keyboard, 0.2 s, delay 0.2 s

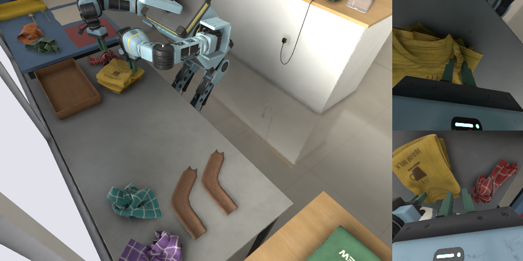R -520 803 1294, 12 99 -7, -83 14 54, 22. L -359 890 1223, 1 100 1, 86 -1 -51, 19. Base. Camera 954, 0 76 65, 100 0 0

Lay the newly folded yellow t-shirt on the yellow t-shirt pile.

L> x3
